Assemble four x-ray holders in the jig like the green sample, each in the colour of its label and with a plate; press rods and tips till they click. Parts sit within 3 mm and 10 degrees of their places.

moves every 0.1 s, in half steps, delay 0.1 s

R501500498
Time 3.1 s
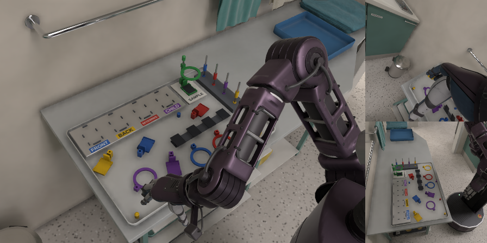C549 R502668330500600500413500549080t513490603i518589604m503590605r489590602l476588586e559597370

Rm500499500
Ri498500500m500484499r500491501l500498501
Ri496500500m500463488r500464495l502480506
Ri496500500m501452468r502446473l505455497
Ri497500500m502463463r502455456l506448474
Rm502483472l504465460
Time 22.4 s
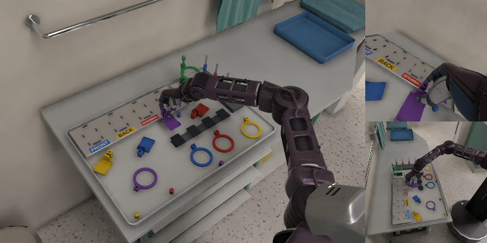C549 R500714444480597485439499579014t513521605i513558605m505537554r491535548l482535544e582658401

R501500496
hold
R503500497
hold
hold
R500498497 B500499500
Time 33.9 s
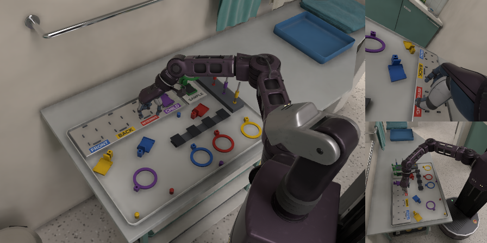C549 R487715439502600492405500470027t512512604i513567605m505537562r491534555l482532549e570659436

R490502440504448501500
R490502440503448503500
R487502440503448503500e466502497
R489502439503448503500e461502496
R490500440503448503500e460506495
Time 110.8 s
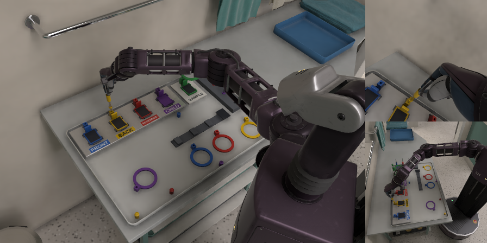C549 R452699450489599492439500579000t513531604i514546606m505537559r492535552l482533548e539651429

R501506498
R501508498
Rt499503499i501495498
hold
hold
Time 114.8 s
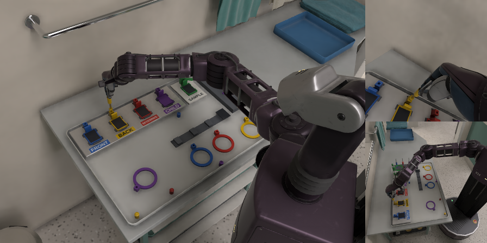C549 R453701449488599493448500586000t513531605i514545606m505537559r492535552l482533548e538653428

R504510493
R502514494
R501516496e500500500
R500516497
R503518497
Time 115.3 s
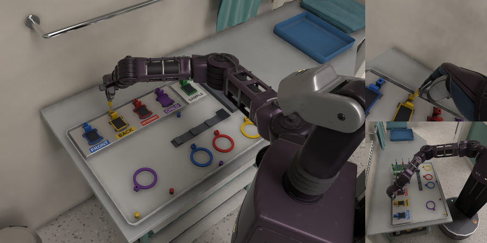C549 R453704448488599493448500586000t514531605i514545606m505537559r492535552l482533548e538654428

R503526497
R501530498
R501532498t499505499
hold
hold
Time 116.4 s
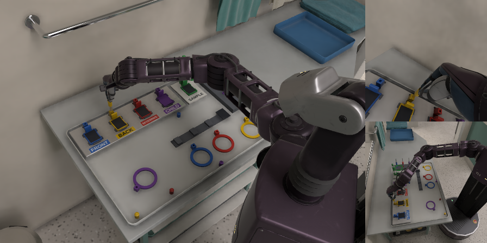C549 R453705448488599493448500586000t513531605i514545606m505537559r492535552l482533548e538654428

R501494496
hold
hold
hold
R500500497
R500502497
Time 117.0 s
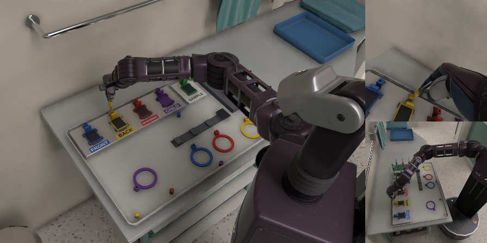C549 R453704448488599493448500586000t513531605i514545606m505537559r492535552l482533548e538653428

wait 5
R501500496t501504499
hold
hold
Rt501502499i500496499
Rt500501500i500499500
Rt500499500i500501500
Rt500497500i500503500
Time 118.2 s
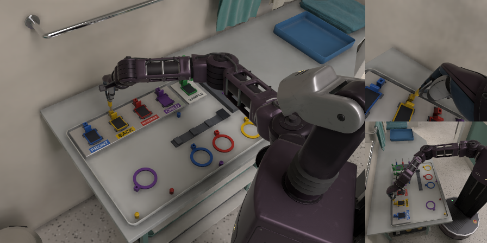C549 R453705448488599493448500586000t513531605i514546606m505537559r492535552l482533548e538654428

Rt500494500i500505500
Rt500491500i499511499m500500502r500500501l500500501
R501500498t500494500i499511498r500500502
Ri499507499
Ri499501500m500500502r500500502l501500501
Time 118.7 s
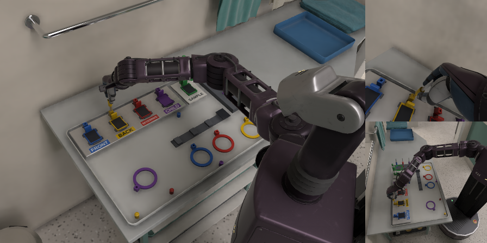C549 R453705448488599493448500586010t513523605i513557605m506537560r492534553l482533549e538654428

hold
hold
Rr500499501l500500501
Ri500499500
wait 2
R500488497t500489500i500510500
R500476497
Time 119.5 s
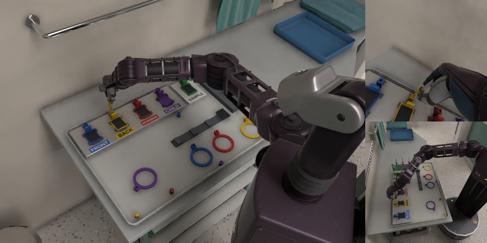C549 R453705448488599493448500586010t513523605i513556605m506536562r492533556l482533550e538654428

R501460498t500491500
R504446498
R510440498500496500500
R520446498501490498500
R544468500501478498500
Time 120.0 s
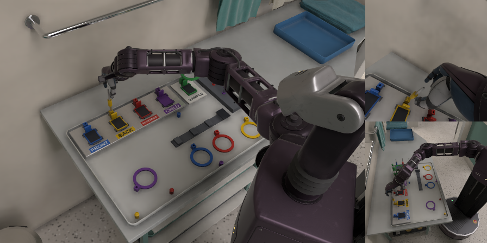C549 R454694448488599493448500585026t513513605i513566605m506537562r492533556l482533550e540650429

R570492503501466498500
R593514507503456497500e606486526
R604528509503450497500
R610534508503446497500
R610534505503446497500
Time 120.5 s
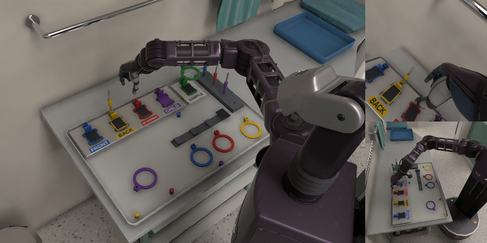C549 R472694450493599492424500565026t513513605i513566605m506537562r492533556l482533550e561646435

R610534505503446497500
R609536507503446497500
R609538507503446500500
R609538507503448500500
R610536508504448498500
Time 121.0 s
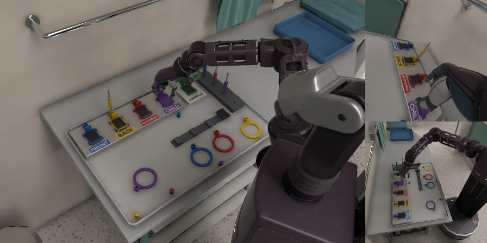C549 R501703452499600493402500521026t513513605i513566605m506537562r492533556l482533550e586642433

R610536508504448498500
R609536507503446500500
R607536509504446501500
R609536510504446501500
R607536509504448501500
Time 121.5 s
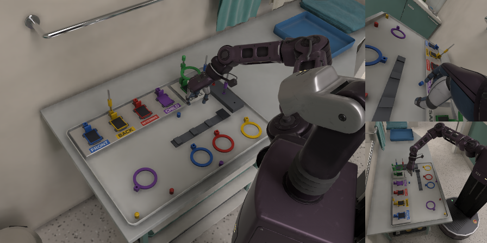C549 R530712454501600497403500474026t513513605i513566605m506537562r492533556l482533550e598637430

R596536507502454501500
R579536506503462500500
R551532501503472500500
R524522499501486498500
R510512500501494498500
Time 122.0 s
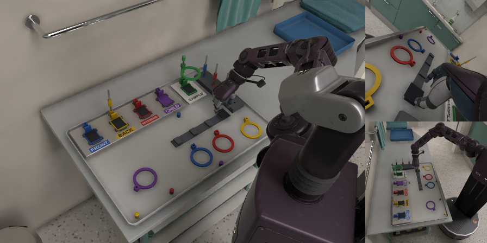C549 R552722456499600500420499440026t513513605i513566605m506537562r492533556l482533550e599638429

hold
hold
hold
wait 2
R497498497
R496498499
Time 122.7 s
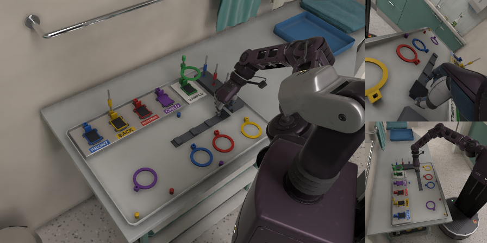C549 R554723457500600500421500438026t513513605i513566605m506537562r492533556l482533550e598638430

hold
hold
hold
R498510499496500502500
R500520500495502503500
R499520502497500503500
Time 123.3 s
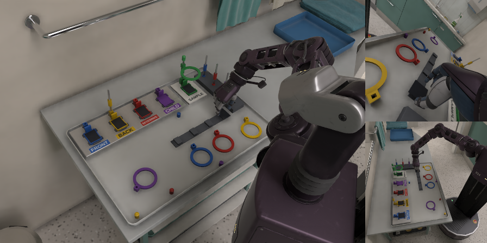C549 R553724457499600499421499438026t513513605i513566605m506537562r492533556l482533550e597639430

R498514499
hold
hold
hold
Rt500506500i500495500
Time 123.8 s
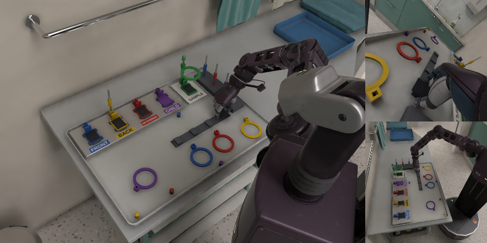C549 R553727457498600498421497438026t513513605i513566605m506537562r492533556l482533550e595641431

R498500499
Rt500506500i500495500
Rt500501500i500499500
Rt500503499i500497499m500500499r500500499l500500499
Rm500500498r500500498l500500498
Rt500504499i500496499
Rm500500498r500501498
hold
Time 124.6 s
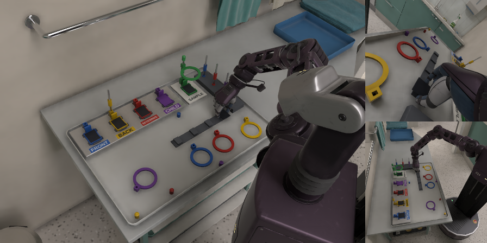C549 R553727457498600498421497438020t513517604i512562605m506537560r492534554l482533548e595641431

Rl500500499
hold
R498494499
R498484499
R490470500503500500500
R475454502504500498500
R451446509507500501500
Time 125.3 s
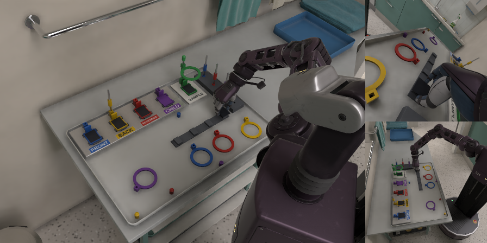C549 R552723457498600499421498438020t513517604i512562605m506537559r492534553l482533548e596640430

R426444517507500504500
R408446520509500505500
R400448521511500506500
R397450521509500508500
R397452521509500508500
